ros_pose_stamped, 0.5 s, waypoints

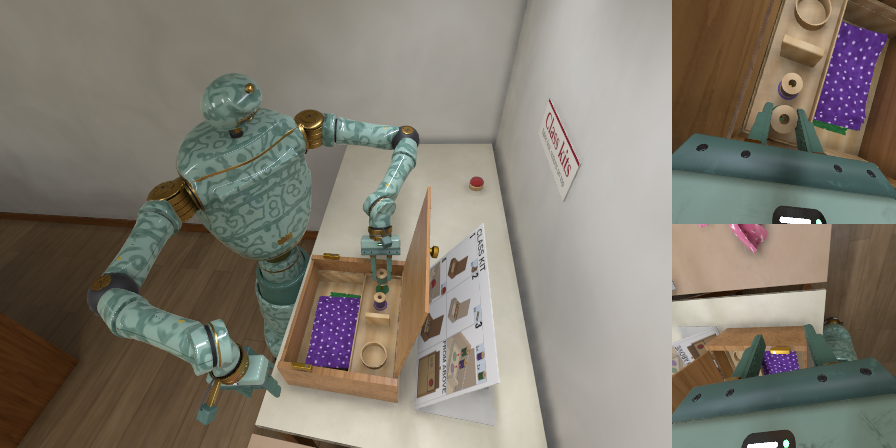R 594 -316 238, 11 10 -99, -69 -71 -15, 55. L 506 119 129, 35 -36 -87, -71 -70 0, 31. Base. Camera 952 -276 959, -61 37 -70, 63 76 -14
right_pose: {position: {x: 0.5943, y: -0.3160, z: 0.2381}, orientation: {x: -0.925, y: 0.373, z: -0.033, w: 0.068}}
right_gripper: {position: 0.0553}
left_pose: {position: {x: 0.5055, y: 0.1192, z: 0.1293}, orientation: {x: 0.890, y: -0.374, z: 0.239, w: 0.101}}
left_gripper: {position: 0.0312}
base: {forward: 0.0000, left: 0.0000, turn_left: 0.000}

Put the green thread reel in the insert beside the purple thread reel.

right_pose: {position: {x: 0.5943, y: -0.3159, z: 0.2381}, orientation: {x: -0.925, y: 0.373, z: -0.033, w: 0.068}}
left_pose: {position: {x: 0.5051, y: 0.1184, z: 0.0982}, orientation: {x: 0.890, y: -0.374, z: 0.240, w: 0.101}}
left_gripper: {position: 0.0213}
base: {forward: 0.0000, left: 0.0003, turn_left: 0.000}
